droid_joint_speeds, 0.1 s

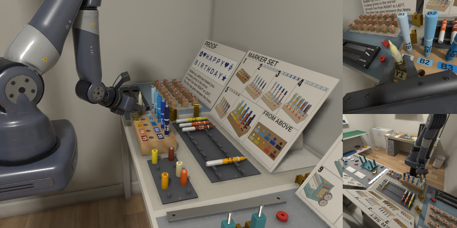R joints -33 47 135 0 -61 0, 394 218 76, 72 47 -51, 54 -84 0, 26. Torso joints 501. Base. Camera 247 -653 441, 27 87 -41, 96 -29 2

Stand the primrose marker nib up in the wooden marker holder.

[0.01, -0.05, 0.06, -0.01, -0.01, 0.00, 0.77, 0.000, 0.000, 0.000, 0.00]
